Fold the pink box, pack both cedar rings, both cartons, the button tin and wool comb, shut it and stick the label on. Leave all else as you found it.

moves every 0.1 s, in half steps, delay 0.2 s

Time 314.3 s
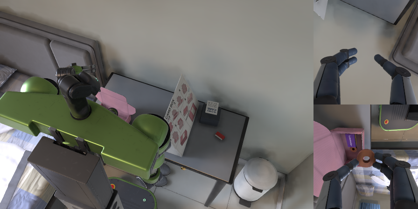C557 R434857452484597519466512407032t500475645i512527647m488523646e493833365 L407811517560550563420543542040t500529645i512472647m488472646e393832410

R484572640476518482500
R500578616478516486500
R507582579487512491500
R507566541494508494500
hold
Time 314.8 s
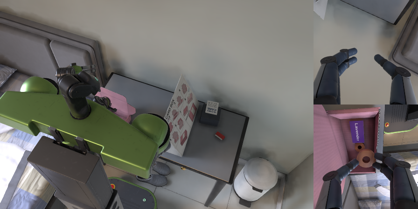C557 R426872475496600504461503408032t500475645i512527646m488522646e473825391 L407811517560550563420543542040t500529645i512472647m488472646e393832410

hold
Rt500509498i500490497m500497499
R502500501t500507499i500491498m500498500
hold
hold
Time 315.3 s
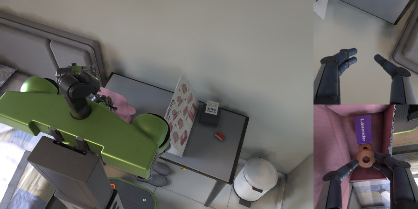C557 R426881482500600500457500410032t500475645i512527646m488522646e470822397 L407811517560550563420543542040t500529645i512472647m488472646e393832410

R503530499t500507498m500497499
R503558499
R503576499
R503572499
R503558499t500509498i500490498m500496499
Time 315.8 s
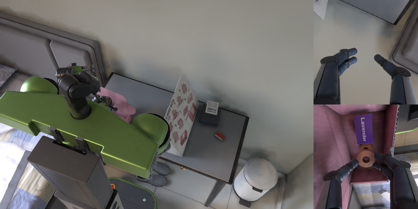C557 R427884483500600500457500410032t500475645i512527646m488522646e470821397 L407811517560550563420543542040t500529645i512472647m488472646e393832410

R502544496t500510497i500489497
R502526496
Rt500507498i500491498m500497499
hold
R501500498
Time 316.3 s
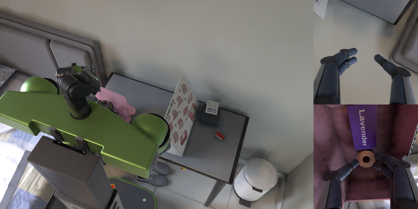C557 R427897483500600500457500410032t500476645i512527646m488522646e469820399 L407811517560550563420543542040t500529645i512472647m488472646e393832410

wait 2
Rt500504499i500495499m500499500
Rt500501500i500499500m500499500
Rt500498500i500502500m500502500
Rt500497500i500503500m500503500
Rt500496500i500504500m500504500
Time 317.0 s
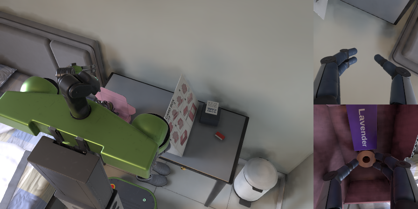C557 R427898483500600500457500410034t500475645i512528647m488523646e469820399 L407811517560550563420543542040t500529645i512472647m488472646e393832410

Rt500494500i500505500m500507500
Ri500502500
Rt500495500
Ri500499500m500502500
hold
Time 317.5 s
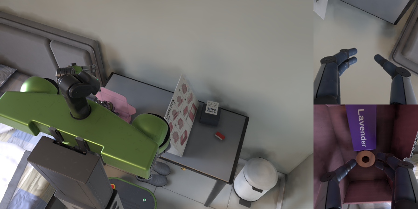C557 R427898483500600500457500410046t500468645i512533647m488530646e469820399 L407811517560550563420543542040t500529645i512472647m488472646e393832410

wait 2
R501484498
R501458498
R501424498
R501392498
R502394496t500501500
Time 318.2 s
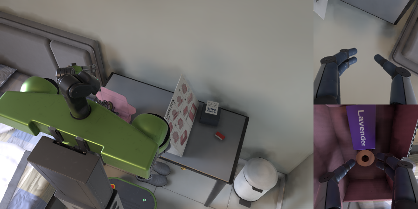C557 R427896483500600500457500410048t500466645i512532647m488531646e469820399 L407811517560550563420543542040t500529645i512472647m488472646e393832410

R502426496
hold
hold
hold
hold
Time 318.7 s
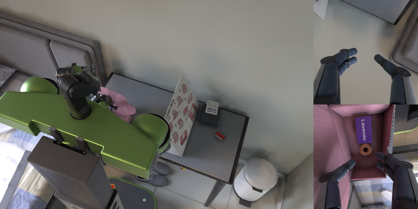C557 R427879483500600500457500410048t500467645i512532647m488531646e470822397 L407811517560550563420543542040t500529645i512472647m488472646e393832410

R485450506506500506500t500496500i500504500m500505500
R470402513514500512500t500493500i500507500m500508500
R453364520521500521500i500507500
R445352522526500523500
R443350525528500527500t500498500
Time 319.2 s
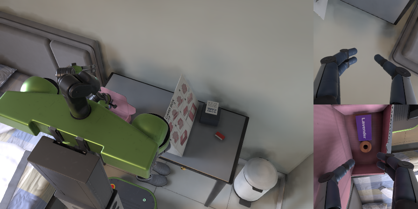C557 R425874484498600503457501410054t500464645i512535647m488535646e470822397 L407811517560550563420543542040t500529645i512472647m488472646e393832410

R444348526530500528500
R455346523530502533500
R467342518530506537500
R481338514529510539500
R490338515530512541500
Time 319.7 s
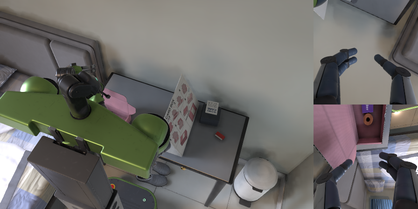C557 R413844490480596522455511411062t500460645i512539647m488539646e467820398 L407811517560550563420543542040t500529645i512472647m488472646e393832410

R500338516529514543500
R511338517527516547500
R520338518527518551500
R526340519526518553500
R528340520525516555500
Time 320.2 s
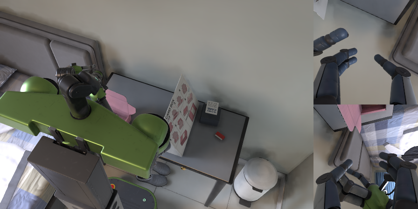C557 R410815494459582540446514417062t500460645i512539647m488539646e467819400 L407811517560550563420543542040t500529645i512472647m488472646e393832410

R528340520525516555500
R523340517523514554500
R517340514523510554500
R512338511524508552500
R511338509524506552500
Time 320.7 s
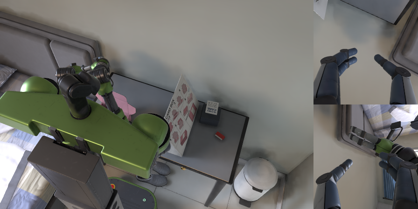C557 R415779499438551559432503427062t500460645i512539647m488539646e468816406 L407811517560550562420543542039t500529645i512472646m488472646e393832410

R508338502525502550500
R505338496525500550500
R503338490523498549500
R505338487523496549500
R506338481522494547500
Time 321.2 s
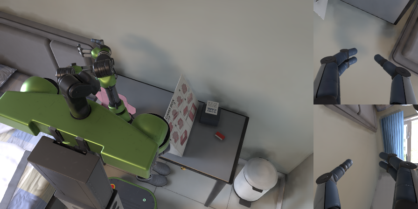C557 R416746502428517567431490429062t500459645i512539647m488539646e465810415 L407811517560550563420543542039t500529645i512472646m488472646e393832410

R510338474522492547500
R511340467522492547500
R512342466522490547500
R517342461522490547500
R523344458522488547500
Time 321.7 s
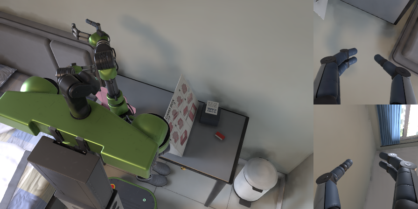C557 R417713499426483565439479424062t500459645i512539647m488539646e462800424 L407811517560550563420543542039t500529645i512472646m488472646e393832410

R531346453522488547500
R534348450522486547500
R541350447521486548500
R541360450521486546500
R533398461514490533500
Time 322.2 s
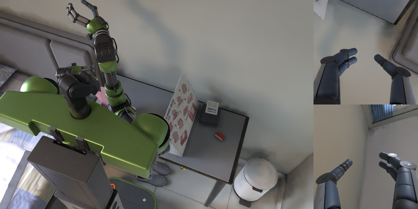C557 R421681491432451554453473416062t500459645i512539647m488539646e459788432 L407811517560550563420543542039t500529645i512472646m488472646e393832410

R520442477508494518500
hold
hold
hold
hold
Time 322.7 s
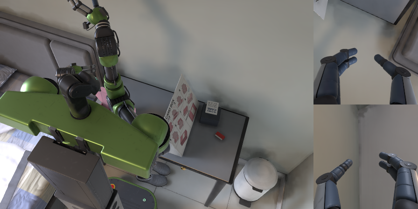C557 R427662484441433545464472411062t500459645i512539647m488539646e457780436 L407811517560550563420543542039t500529645i512472646m488472646e393832410

hold
hold
R504500493
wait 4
R526458478505494516500
R550416464512488532500
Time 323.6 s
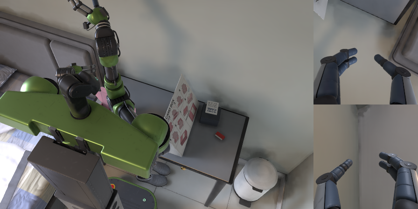C557 R427662484441433545464472411062t500459645i512539647m488539646e458780436 L407811517560550563420543542039t500529645i512472646m488472646e393832410

R573382451516484545500
R585376449516482550500
R600382452517482553500
R613392457516482554500
R624402466514484553500
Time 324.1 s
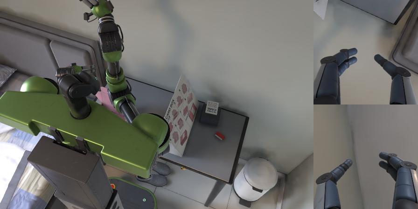C557 R437647478453420536476472407062t500459645i512539647m488539646e459773441 L407811517560550563420543542039t500529645i512472646m488472646e393832410

R633412470513484555500
R641426480511484554500
R648442488509484553500
R654458498506486551500
R658470503504488550500
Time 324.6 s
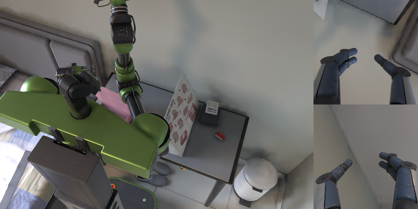C557 R465626472486404523499477403062t500459645i512539647m488539646e469762448 L407811517560550563420543542039t500529645i512472646m488472646e393832410

R660484508504490550500
R660496513503490548500
R660508517502492547500
R660516517503494545500
R659526519501494544500
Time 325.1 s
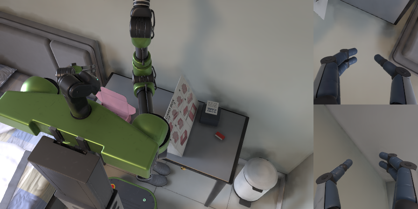C557 R497622474517404521514482403062t500459645i512539647m488539646e487757453 L407811517560550563420543542039t500529645i512472646m488472646e393832410

R657534518501496544500
R656542520501496544500
R654548519501496544500
R651556517501496544500
R645566514501496544500
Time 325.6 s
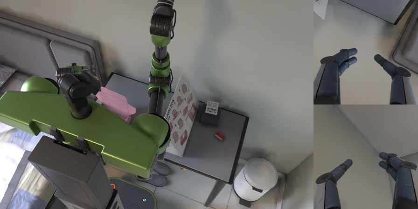C557 R529628479545413521523488403062t500459645i512539647m488539646e506760453 L407811517560550563420543542039t500529645i512472646m488472646e393832410

R643574515499498543500
R641578514500498541500
R637584512500498541500
R631590511502498542500
R625598510501498544500
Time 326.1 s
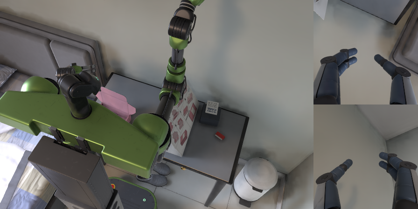C557 R558642483567429523527495404062t500459645i512539647m488539646e522766448 L407811517560550563420543542039t500529645i512472646m488472646e393832410

R620604509501498544500
R617610507501498544500
R612612507502498542500
R604620507504498543500
R595628507503498545500
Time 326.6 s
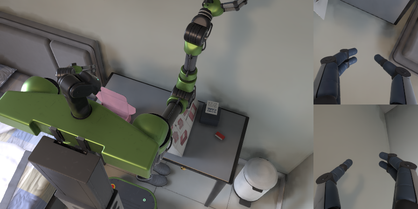C557 R584663486585452523529504404062t500459645i512539647m488539646e533774440 L407811517560550563420543542039t500529645i512472646m488472646e393832410

R587634504503496545500
R579628505502496542500
R556594501501498530500
hold
R510518499
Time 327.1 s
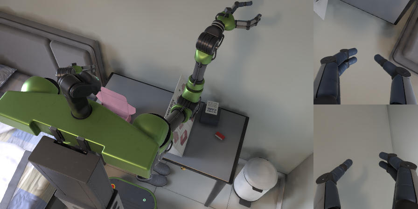C557 R603689488594478525528515405062t500459645i512539647m488539646e539784432 L407811517560550563420543542039t500529645i512472646m488472646e393832410

hold
hold
hold
hold
hold
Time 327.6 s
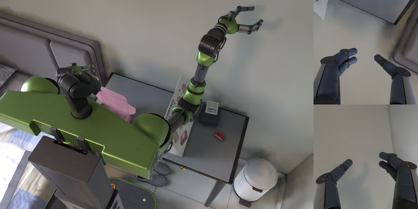C557 R605694488595483525527516405062t500459645i512539647m488539646e540786430 L407811517560550563420543542039t500529645i512472646m488472646e393832410

R496498498
hold
hold
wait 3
R516544500501500514500
R535590503502498529500
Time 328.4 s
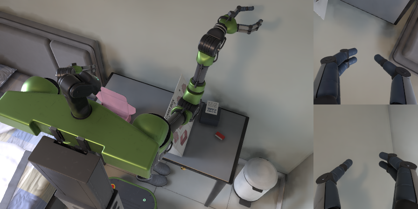C557 R605694488595483525527516405062t500459645i512539647m488539646e540786430 L407811517560550563420543542039t500529645i512472646m488472646e393832410

R546632503501498539500
R548646504504498543500
R545654502503498545500
R537654502504498546500
R527656501504498546500
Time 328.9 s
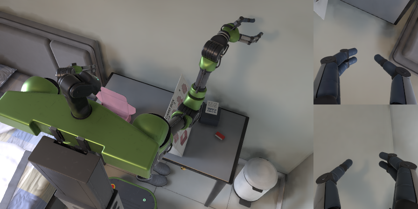C557 R612714489597503526524523406062t500459645i512539647m488539646e540792426 L407811517560550563420543542039t500529645i512472646m488472646e393832410

R516658500503500548500
R508660502503500548500
R504660500503500548500
R496660500505500549500
R488658498507500550500
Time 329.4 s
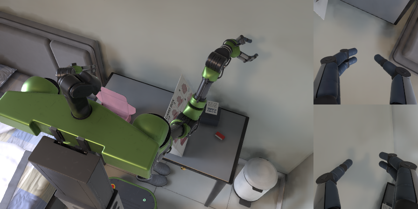C557 R617747490591532527516532407062t500459645i512539647m488539646e538802417 L407811517560550563420543542039t500529645i512472646m488472646e393832410

R479658497508500552500
R473658494508502552500
R468656492509504555500
R464656491509506558500
R463656489511508563500
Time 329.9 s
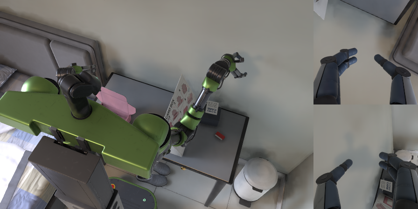C557 R614780490574560529503540408062t500459645i512539647m488539646e534811409 L407811517560550563420543542039t500529645i512472646m488472646e393832410

R465656485512510566500
R474656477510514565500
R485656469508518564500
R498654458504522559500
R505652450500522555500
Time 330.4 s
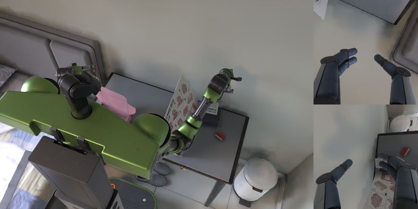C557 R607809488548582530482543411062t500459645i512539647m488539646e530817401 L407811517560550563420543542039t500529645i512472646m488472646e393832410

R512650441494522549500
R514648433492522544500
R511644426489522540500
R508642420487520536500
R501640416483518534500
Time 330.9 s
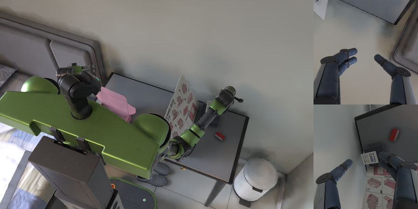C557 R608843477516596523453528417062t500459645i512539647m488539646e530820393 L407811517560550563420543542039t500529645i512472646m488472646e393832410

R495638413484518532500
R493636414484516530500
R492632420486514526500
R493622442489510519500
R496606466
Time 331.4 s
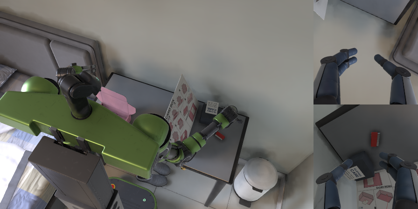C557 R607872460495599512438507422062t500459645i512539647m488539646e530822388 L407811517560550563420543542039t500529645i512472646m488472646e393832410

R497572485
hold
hold
hold
hold
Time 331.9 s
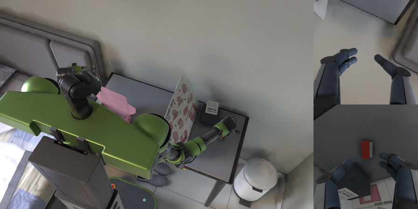C557 R607889455489599509435500424062t500459645i512539647m488539646e531822386 L408811517560550563420543542039t500529645i512472646m488472646e393832410

R498500499
hold
R496510498t500505500i500495500m500495500
R495530497
R493546496500502500500t500505500i500495500
R493550496t500505500i500495500m500495500
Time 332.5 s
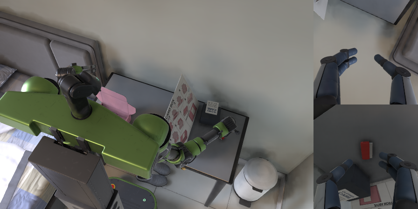C557 R607889455489599509435500424061t500460645i512539647m488538646e531822386 L408811517560550563420543542039t500529645i512472646m488472646e393832410

R495546497t500505500i500495500
R496542498500500500500t500505500i500495500m500495500
R499534497t500505500i500495500m500496500
R499520497t500505500i500495500m500496500
Rt500505500i500495500m500496500
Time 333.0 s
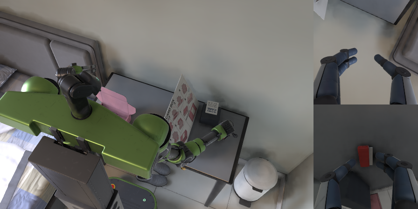C557 R606899454489599509435500424044t500469646i512530647m488531646e532822387 L407811517560550563420543542039t500529645i512472646m488472646e393832410

R498500499t500505500i500495500m500496500
Rt500505500i500495500m500496500
Rt500505500i500495500m500496500
Rt500499500i500499500m500496501
Rm500496500
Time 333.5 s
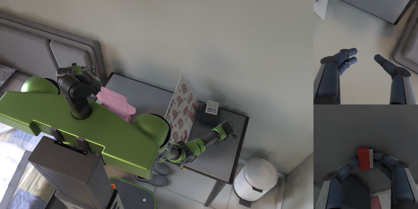C557 R606901454489599509435500424033t500475646i512525647m488525646e533821387 L407811517560550563420543542039t500529645i512472646m488472646e393832410

Rt500505499i500496499m500499500
Rt500511497i500493498m500497499
R498498499t500515495i500490497m500494498
R498496499i500489497m500492497
R499492497t500512496m500491497
R499488497t500511497i500488497
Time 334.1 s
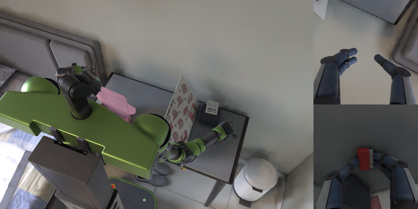C557 R606901454489599509435500424030t500477645i512524647m488524647e533821387 L407811517560550563420543542039t500529645i512472646m488472646e393832410

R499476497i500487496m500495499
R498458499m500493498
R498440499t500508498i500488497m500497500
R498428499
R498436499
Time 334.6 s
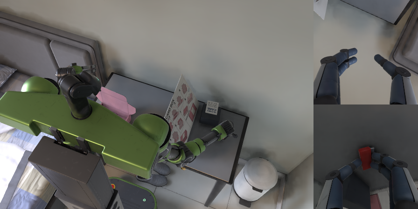C557 R606898454489599509435500424020t500482644i512523647m488517645e532822387 L408811517560550563420543542039t500529645i512472646m488472646e393832410

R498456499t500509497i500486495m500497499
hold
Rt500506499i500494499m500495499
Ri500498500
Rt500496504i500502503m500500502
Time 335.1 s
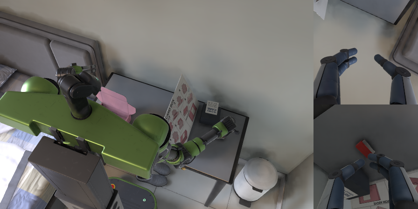C557 R606888454489599509435500424005t500490641i512511643m488515644e530823386 L407811517560550563420543542039t500529645i512472646m488472646e393832410

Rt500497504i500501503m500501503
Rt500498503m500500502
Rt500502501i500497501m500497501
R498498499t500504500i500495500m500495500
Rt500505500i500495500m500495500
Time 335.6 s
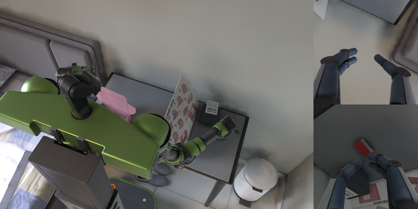C557 R606887454489599509435500424006t500489645i512512646m488514647e530823386 L407811517560550563420543542039t500529645i512472646m488472646e393832410

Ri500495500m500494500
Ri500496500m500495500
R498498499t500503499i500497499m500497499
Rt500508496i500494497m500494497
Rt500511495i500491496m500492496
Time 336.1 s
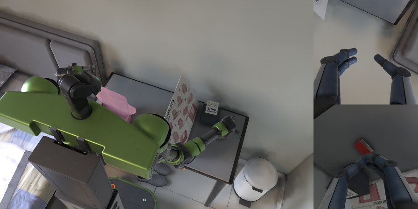C557 R606887454489599509435500424000t500494645i512506647m488507647e530823386 L407811517560550563420543542039t500529645i512472646m488472646e393832410

Rt500508496i500493497m500494497
R509500489492488489500t500501499i500500499m500501499
R523502474480468475500t500479504i500519503m500520503
R539502462467450461500t500460503i500542502m500535503
R548500458461440455500t500457501i500538501m500539501
